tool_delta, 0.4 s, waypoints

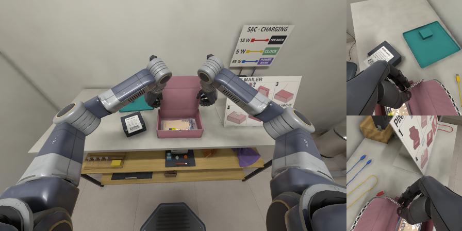R 148 390 499, -41 79 45, 90 43 6, 6, tips 15 34 125, 21 55 126, 4 55 125, -14 53 123, -27 50 110. L -77 390 491, 37 79 49, 90 -43 1, 6, tips 15 -35 124, 21 -56 126, 4 -57 126, -13 -55 123, -28 -52 109. Base. Camera 590, 0 73 69, 100 0 0

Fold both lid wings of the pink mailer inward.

R502510496507486475537t501480500i500530498m500522500r501531498l500527500 L501490496493487525534t500521500i500479499m500480500r500471499l500474500 B500500500
